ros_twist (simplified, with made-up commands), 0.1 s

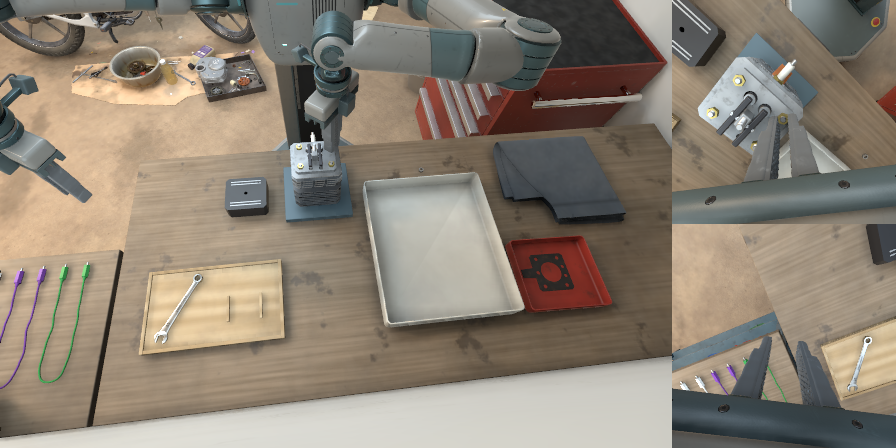R 559 -511 226, 0 0 -100, 52 85 0, 33. L 458 22 184, 0 0 -100, -77 64 0, 12. Base. Camera 973 -44 813, -43 7 -90, 12 99 2

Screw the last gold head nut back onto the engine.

right_twist: {linear: {x: 0.000, y: 0.000, z: 0.000}, angular: {x: 0.00, y: 0.00, z: 0.00}}
right_gripper: {position: 0.033}
left_twist: {linear: {x: 0.000, y: 0.000, z: 0.000}, angular: {x: 0.00, y: 0.00, z: 0.00}}
left_gripper: {position: 0.000}
cmd_vel: {linear: {x: 0.000, y: 0.000}, angular: {z: 0.00}}
